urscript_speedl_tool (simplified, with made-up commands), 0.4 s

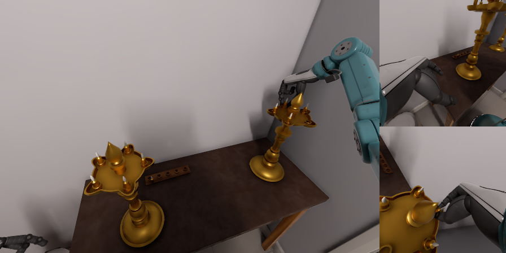R 381 312 558, 0 100 0, -64 0 77, 5, tips 16 32 125, 16 60 126, 6 46 63. L -392 503 101, 67 74 3, 5 0 -100, 48, tips 15 -4 125, 15 -90 126, 6 -44 74. Base. Head -18 38. Camera 652, 0 62 79, 100 0 0

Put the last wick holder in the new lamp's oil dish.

right: speedl(in_tool([0.000, 0.000, 0.000, 0.00, 0.00, 0.00]), a=5)
right: rq_move(204)
right: set_thumb([0.000, -0.020, 0.000])
right: set_index([-0.002, 0.022, 0.000])
right: set_middle([0.000, -0.004, 0.015])
left: speedl(in_tool([0.000, 0.000, 0.000, 0.00, 0.00, 0.00]), a=5)
left: rq_move(128)
left: set_thumb([0.000, 0.000, 0.000])
left: set_index([0.000, 0.000, 0.000])
left: set_middle([0.000, 0.000, 0.000])
set_base([0.000, 0.000, 0.000])
set_head([0.00, 0.00])
